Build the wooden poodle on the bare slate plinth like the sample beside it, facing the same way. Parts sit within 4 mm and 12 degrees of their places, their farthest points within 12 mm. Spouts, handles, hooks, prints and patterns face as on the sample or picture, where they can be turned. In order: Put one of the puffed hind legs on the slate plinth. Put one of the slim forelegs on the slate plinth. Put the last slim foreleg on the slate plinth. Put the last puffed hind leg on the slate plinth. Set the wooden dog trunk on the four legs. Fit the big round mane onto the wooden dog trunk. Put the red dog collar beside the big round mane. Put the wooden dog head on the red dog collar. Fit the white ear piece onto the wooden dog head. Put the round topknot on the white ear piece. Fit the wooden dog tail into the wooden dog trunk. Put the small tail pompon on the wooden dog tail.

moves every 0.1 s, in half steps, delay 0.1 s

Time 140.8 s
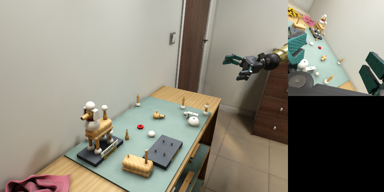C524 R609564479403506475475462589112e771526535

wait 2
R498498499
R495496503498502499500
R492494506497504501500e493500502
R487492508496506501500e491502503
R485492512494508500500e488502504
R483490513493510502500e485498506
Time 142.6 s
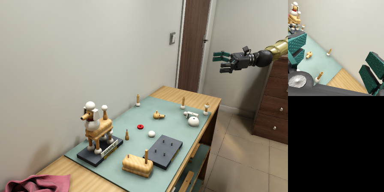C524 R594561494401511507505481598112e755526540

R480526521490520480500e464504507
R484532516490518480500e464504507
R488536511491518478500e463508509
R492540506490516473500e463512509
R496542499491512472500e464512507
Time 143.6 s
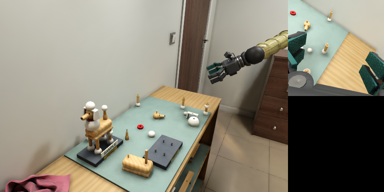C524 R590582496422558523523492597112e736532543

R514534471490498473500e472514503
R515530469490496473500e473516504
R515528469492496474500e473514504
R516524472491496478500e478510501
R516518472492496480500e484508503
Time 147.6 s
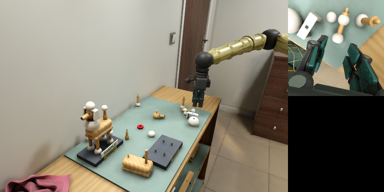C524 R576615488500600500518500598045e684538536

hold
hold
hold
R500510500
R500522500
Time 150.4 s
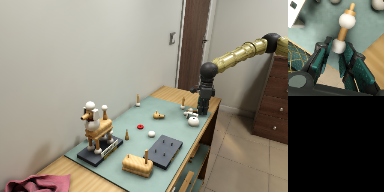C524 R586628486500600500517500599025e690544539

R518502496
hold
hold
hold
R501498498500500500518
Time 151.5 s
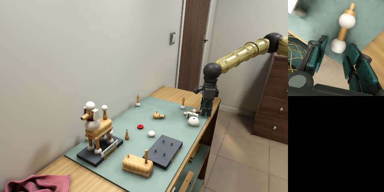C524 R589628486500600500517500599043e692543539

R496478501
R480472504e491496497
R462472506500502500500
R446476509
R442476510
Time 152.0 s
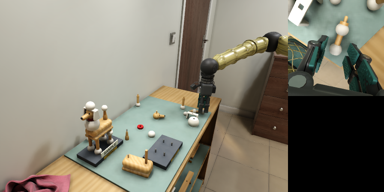C524 R581622487500600499518501598043e687541537

R456482506
R471488505502502501500
R484496503
hold
hold
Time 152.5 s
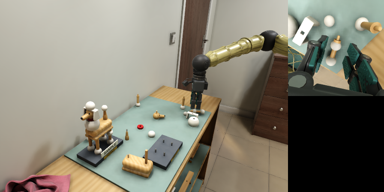C524 R574619489500600500519500598043e682540535

hold
R501512498
R501524498
R500534500
R500538500
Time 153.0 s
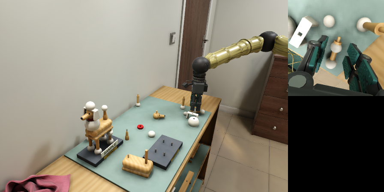C524 R574624488500600500519500598043e681542535

R501532498
R501522498
R501510498
hold
hold
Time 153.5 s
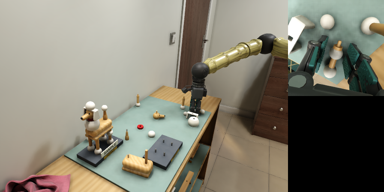C524 R574629488500600500519500598043e681544535

R500500500500500500460
R500500500500500500460
R500500500500500500460
hold
hold
hold
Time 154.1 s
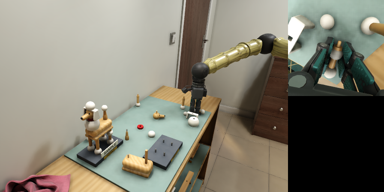C524 R574629488500600500519500598021e681544535

R499482497
R497464495499500502500e506492502
R492442487501500509500
R484432478503500516500
R476436465504500525500
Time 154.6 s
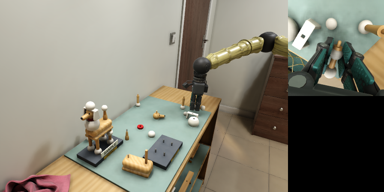C524 R572618486493600501519500598021e682540535

R469448454506502532500
R469466449507502534500
R467478449507500536500e500502500
R469488449505500535500
R469492449505502535500
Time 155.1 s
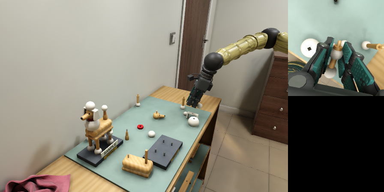C524 R563609473463593508520500598021e682537535

R467492449507502536500
R467494449509500537500
R467494449509500537500e477530494
R469494449507502536500e473540493
R469494449507502536500
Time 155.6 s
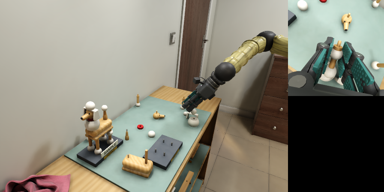C524 R554607459435575514521500598021e676543533

R467492447507500536500
R467490447507500536500
R467492447509500537500
R469492449509502537500
R469492449509502537500
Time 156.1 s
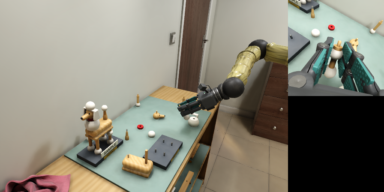C524 R545604445414548519522500598021e665555528

R469492449509502537500
R469492449509502537500
R467492447509502537500
R469494449509500537500
R469506454507502534500
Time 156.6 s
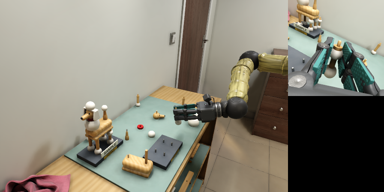C524 R537601431404515522523501597021e652569519

R474520458507502530500
R482530471506502519500
R492534485503500509500
R499522496
hold
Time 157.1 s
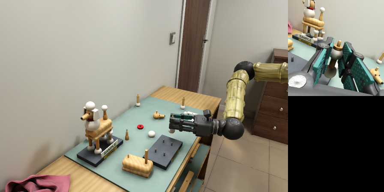C524 R533608424403499524524501597021e646580512

hold
hold
R488500492
R477500482
R467500472
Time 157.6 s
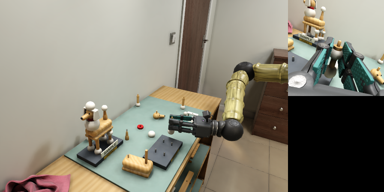C524 R530608422403499524524501597021e644580510

R465500467
R471506473
R481510481
R492508493
hold
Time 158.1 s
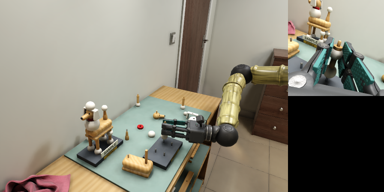C524 R524610417403499524524501597021e638582504

R500500500
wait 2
R501504498
R501510498
R500512500
R500512500
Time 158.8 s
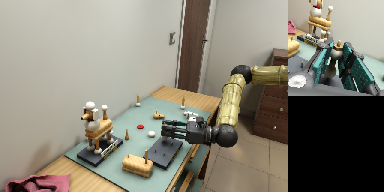C524 R524611417403499524524501597021e638583503

R500514500
R501520498
R500522500500500500500
R500524500
R500518500
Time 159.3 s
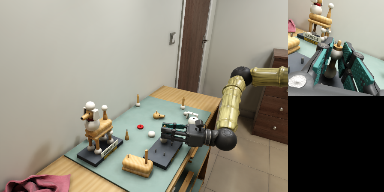C524 R524614417403498524524501597021e638586503

hold
hold
R500506500
R500502500499500497518
hold
R500500500
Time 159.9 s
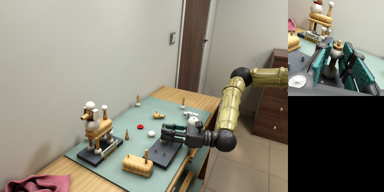C524 R524615417403499524524501597039e638586503

hold
hold
hold
R504482499
R509462497
R516442497
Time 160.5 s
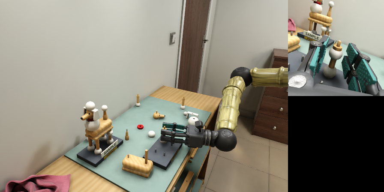C524 R524612417403499524524501597039e638583504

R519428500501500498500
R526434517500500494500
R531452540496500486500
R536480567495500477500
R541498590493500470495
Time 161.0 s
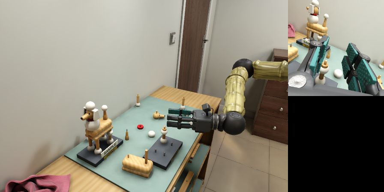C524 R531598422403507523524501597039e646572514

R543508599492500468500
R545510599492500468500
R545510598493500466500
R545510599493502466500
R545510599493502466500
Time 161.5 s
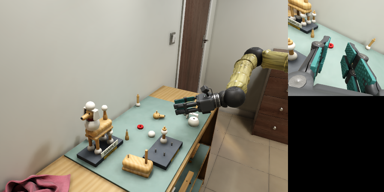C524 R544600449410537522524500597034e670558531

R545510599493500466500
R545508599493500466500
R546508600491500465500e580448525
R546508600491500465500e579454522
R545510598493500466500
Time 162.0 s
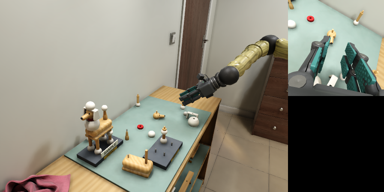C524 R556603476426565518524500597034e693543540

R543508592492502468500
R540508583493502470500
R531506565496500475500
R519504544497500484500
R509502522499500491500
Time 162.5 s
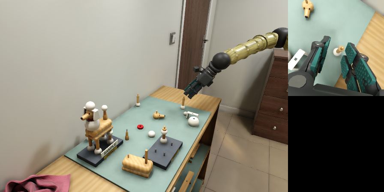C524 R567605498445582514524500597034e705535541

hold
hold
hold
hold
hold
